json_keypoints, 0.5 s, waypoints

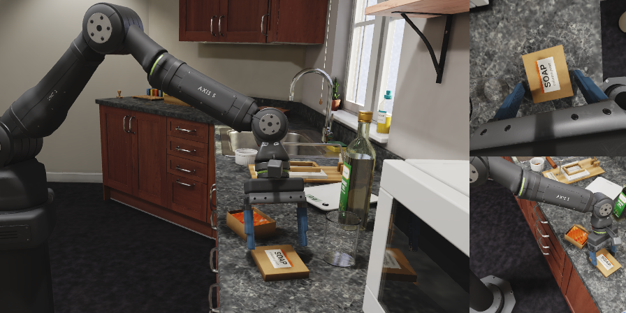R 588 -452 42, -2 -42 -91, -100 5 0, 93. Camera 324 -1088 387, 25 93 -25, 97 -25 4
{"arm": {"points": [590.6, -401.8, 151.1, 644.5, -454.7, 42.0, 531.4, -449.3, 42.3]}}

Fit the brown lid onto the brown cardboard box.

{"arm": {"points": [590.0, -414.0, 126.5, 643.8, -466.9, 17.3, 530.7, -461.5, 17.7]}}
